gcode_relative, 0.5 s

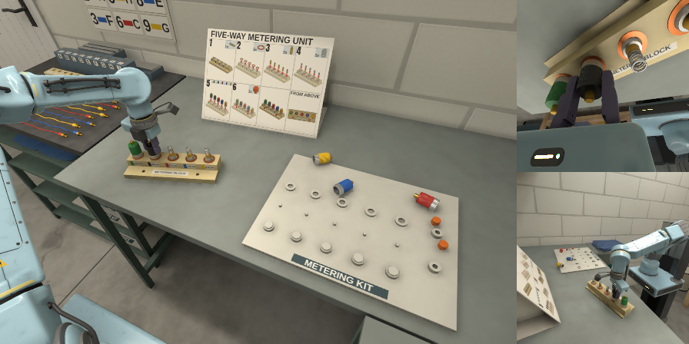R 565 248 76, 0 0 -100, -4 -100 0, 28. Base. Camera 118 -313 599, 63 33 -70, 42 -91 -5

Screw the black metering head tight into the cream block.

G91 G1 X0.6 Y-2.2 Z0.0 A0.0 B0.0 C-0.5 S43.7
